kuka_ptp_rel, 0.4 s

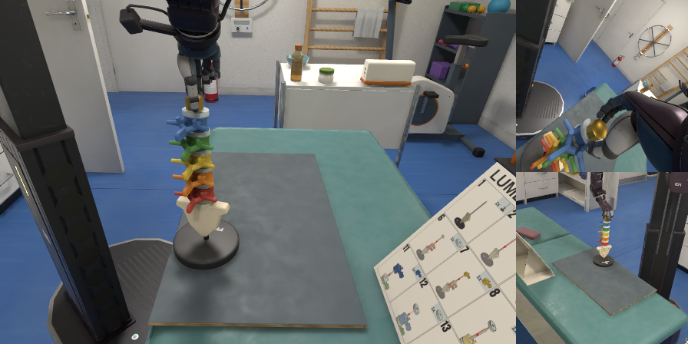R joints 4 106 -105 104 41 45 -11, 58 -420 342, 0 0 -100, 60 80 0, 38, tips 13 14 105, 20 65 105, 6 65 105, -8 34 55, -18 33 50. Torso joints 905. Base. Camera -249 -854 525, 62 58 -53, 69 -72 2

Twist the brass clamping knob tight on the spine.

PTP_REL {A1 -12.49, A2 0.85, A3 22.68, A4 -0.18, A5 -43.30, A6 -3.84, A7 9.25}
